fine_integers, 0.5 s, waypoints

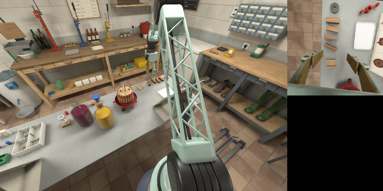R 885 -402 949, -2 1 -100, -100 7 2, 108. Camera 51 169 1588, 62 -36 -70, -50 -86 0
88467,-40233,94935,21399,-22932,-287,10774

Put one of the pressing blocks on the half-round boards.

91872,-48453,85329,22066,-22294,35,10773
